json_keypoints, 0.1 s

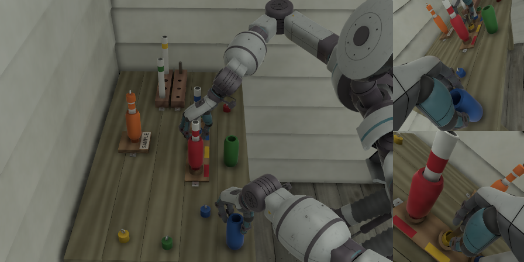R 687 -185 87, 0 0 -100, 98 18 0, 27, tips 22 35 153, 34 82 155, 9 82 155. L 551 267 106, 0 0 -100, -65 76 0, 48, tips 21 -22 153, 34 -91 155, 9 -90 155. Base. Camera 626 1314 1240, 3 -80 -60, -100 -4 0
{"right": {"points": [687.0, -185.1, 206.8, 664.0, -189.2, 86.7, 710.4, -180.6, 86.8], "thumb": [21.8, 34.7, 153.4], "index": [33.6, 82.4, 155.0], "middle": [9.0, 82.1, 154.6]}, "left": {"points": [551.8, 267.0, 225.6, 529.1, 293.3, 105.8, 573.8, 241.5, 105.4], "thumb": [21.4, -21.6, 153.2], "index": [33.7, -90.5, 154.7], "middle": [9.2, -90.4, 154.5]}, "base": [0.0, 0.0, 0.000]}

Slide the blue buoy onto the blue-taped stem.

{"right": {"points": [687.0, -185.1, 210.8, 661.6, -189.7, 90.7, 712.8, -180.2, 90.8], "thumb": [21.8, 29.7, 153.4], "index": [33.6, 85.4, 155.0], "middle": [9.0, 86.1, 154.6]}, "left": {"points": [551.8, 267.0, 225.5, 534.0, 287.7, 105.6, 568.9, 247.2, 105.4], "thumb": [22.4, -35.6, 151.2], "index": [32.6, -83.4, 153.7], "middle": [9.2, -83.4, 152.5]}}
